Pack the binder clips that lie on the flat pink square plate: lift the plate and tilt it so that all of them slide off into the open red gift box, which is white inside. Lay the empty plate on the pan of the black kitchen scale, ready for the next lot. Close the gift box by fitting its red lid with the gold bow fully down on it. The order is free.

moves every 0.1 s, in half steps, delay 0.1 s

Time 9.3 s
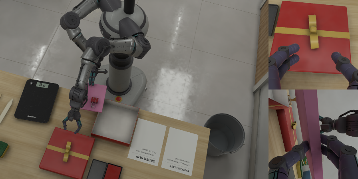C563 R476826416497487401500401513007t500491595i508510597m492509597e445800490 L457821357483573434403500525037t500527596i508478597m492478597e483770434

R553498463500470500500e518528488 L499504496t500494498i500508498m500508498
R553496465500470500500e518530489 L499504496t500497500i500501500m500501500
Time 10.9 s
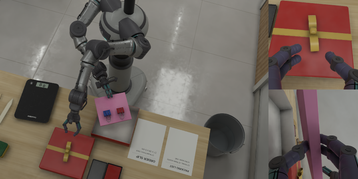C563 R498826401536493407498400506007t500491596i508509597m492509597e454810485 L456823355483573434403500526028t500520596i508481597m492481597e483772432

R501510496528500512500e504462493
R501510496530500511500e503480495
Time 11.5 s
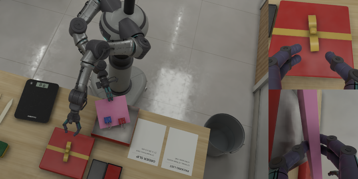C563 R498830400535526410509403476007t500491596i508509597m492509597e454804484 L456823355483573434403500526028t500520596i508481597m492481597e483772432

R500502500509500504500e500518502
R500502500
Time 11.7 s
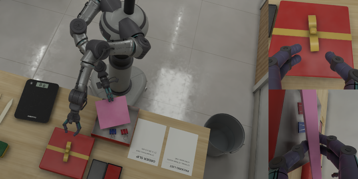C563 R498830400534532412512405470007t500491596i508509597m492509596e455806484 L456824355483573434403500526028t500520596i508481597m492481597e483772432

R500502500502500501500
R502500501
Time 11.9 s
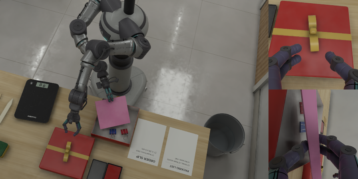C563 R498830399534533412512406469007t500491596i508509597m492509596e455807484 L456823355483573434403500526028t500520596i508481597m492481597e483772432

hold
R499498502
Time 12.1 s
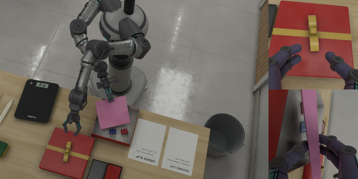C563 R498830400534534412512406468007t500491596i508509597m492509596e455806484 L456823355483573434403500526028t500520596i508481597m492481597e483772432

R496494509
R491486521498500500500
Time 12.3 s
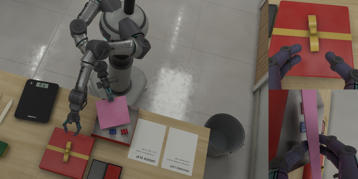C563 R498830400534534412512406468007t500491596i508509597m492509596e455806484 L456823355483573434403500526028t500520596i508481597m492481597e483772432

R481472533493500498500e460508528
R469460541491502496500e450512539
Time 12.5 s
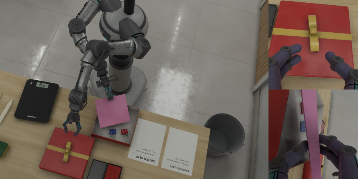C563 R497829402534534412513406468007t500491596i508509597m492509596e452806485 L456823355483573434403500526028t500520596i508481597m492481597e483772432

R445454536485508496500
R424454527480512493500
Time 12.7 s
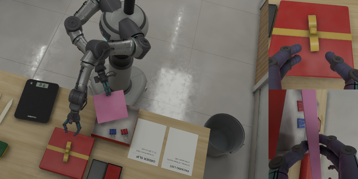C563 R494825406534530411511405472007t500491596i508509597m492509596e447807489 L456824355483573434403500526028t500520596i508481597m492481597e483772432

R403472515486516495500
R390492506496518499500
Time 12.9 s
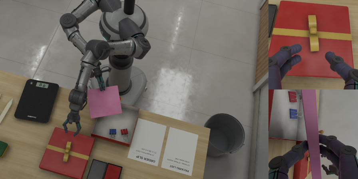C563 R486819409530523407507403479007t500491596i508509597m492509596e441809495 L456823355483573434403500526028t500520596i508481597m492481597e483772432

R385502503500520500500
R385508503502520500500 L500500500
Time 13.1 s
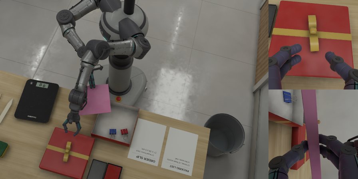C563 R473818410524521405505402480007t500491596i508509597m492509596e437808500 L456823355483573434403500526028t500520596i508481597m492481597e483772432

R388512504502520500500e480494529 L498508492
R390514504502520501500e485496524 L496518483
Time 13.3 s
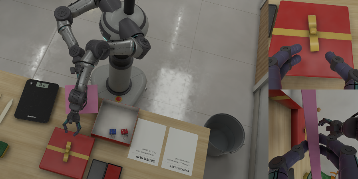C563 R460819410516521404503402479007t500491596i508509597m492509596e434806504 L456824355483573434403500526028t500520596i508481597m492481597e483773432

R389518502504520501500m500487494e490490517 L492534469
R392522504506520501500e494486508 L492546459
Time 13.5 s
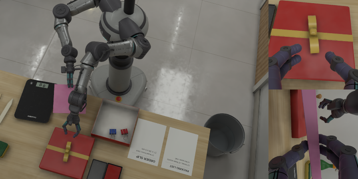C563 R448821411509522403502403478007t500491596i508509597m492509596e432806507 L456826353483573434403500526028t500520596i508481597m492481597e482775430

R396526503508520498500 L490548457
R400528502508520498500 L491544461
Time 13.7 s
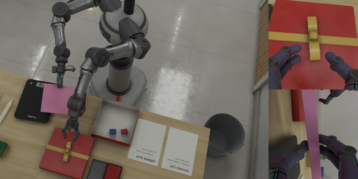C563 R435824411501525403500403475007t500491596i508509597m492509596e431804508 L455831349483573434403500526028t500520596i508481597m492481597e482781425

R408526502506520501500 L492536467
R422522502506516501500 L493528473
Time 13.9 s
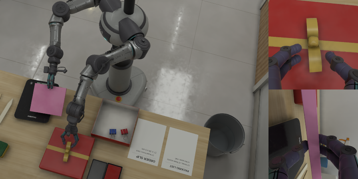C563 R424827412494528404498404473007t500491596i508509597m492509596e432802507 L454836344483573434403500526028t500520596i508481597m492481597e483788421

R445516503504510501500 L495522479
R467508502502506501500 L496516484
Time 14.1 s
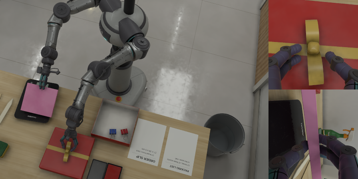C563 R415830412488530405496405470007t500491596i508509597m492509596e433801504 L453839341483573434403500525028t500520596i508481597m492481597e485794417

R485502499502504500500 L498508492
R496498499
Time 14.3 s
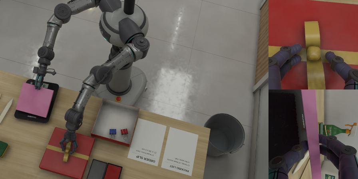C563 R411831412486531406496405470007t500491596i508509597m492509596e434801503 L452841339483573434403500526028t500520596i508481597m492481597e487798415

hold
hold
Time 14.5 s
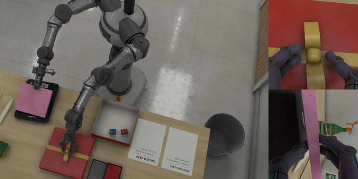C563 R410831412485531406495405469007t500491596i508509597m492509596e434801502 L452842339483573434403500525028t500520596i508481597m492481597e488799414

R501510498t500515492i500486493m500488494 Lt500498500i500502500m500501500
R501522498t500513494i500488494m500490495 Lt500494500i500505500m500505500
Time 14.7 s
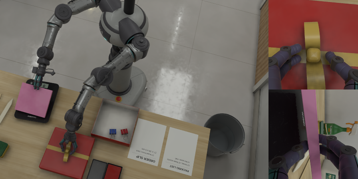C563 R410831412485531406495405469007t500491596i508509597m492509596e434801502 L452841339483573434403500525028t500520596i508481597m492481597e488799414

R502526500508500498500t500511495i500490495m500491496
R504526501518498498500t500510496i500491496m500492497 Lt500494500i500505500m500505500
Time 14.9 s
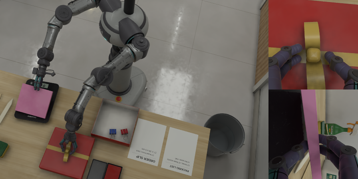C563 R410833412485531406495405469007t500490596i508509596m492509596e435803501 L452841339483573434403500526025t500519596i508482597m492482597e488799414

R503524505526498496500t500509496i500492497m500494498 Lt500494500i500505500m500505500
R500524510530500495500i500493498m500495499 Lt500494500i500505500m500505500
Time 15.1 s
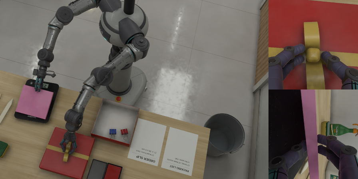C563 R410836412486537408495407463007t500489596i508508596m492508596e437801499 L452841339483573434403500526018t500515596i508485597m492485597e488799414

R498520511532502496500t500510496i500494498m500496499 Lt500494500i500505500m500505500
R500516508532500496500t500510496i500496499m500497500 Lt500498499i500502499m500501500
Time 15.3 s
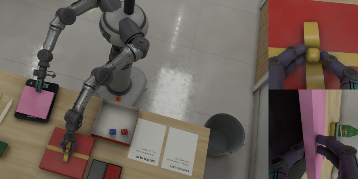C563 R411839413487548413493412453008t500488597i508507596m492507596e440797495 L452841339483573434403500526014t500512597i508487597m492487597e488799414

R499514506528500495500m500498500 Lt500494497i500505498m500504498
R501512506526502496500 Lt500491496i500506498m500505498
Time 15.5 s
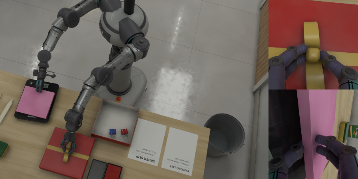C563 R411841414488558419492418443009t500487597i508508596m492508596e444795491 L452841339483573434403500526013t500512597i508488598m492487597e488799414

R501510506520502497500i500495499 Li500506498
R501506504512500499500 Li500507498m500506498
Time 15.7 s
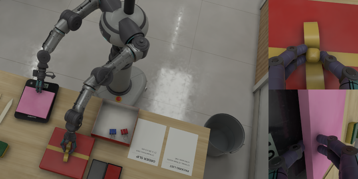C563 R410842414488565425490424436012t500487598i508510596m492510597e447796489 L452841339483573434403500526013t500511596i508488597m492488597e488799414

hold
R502502501504500499500
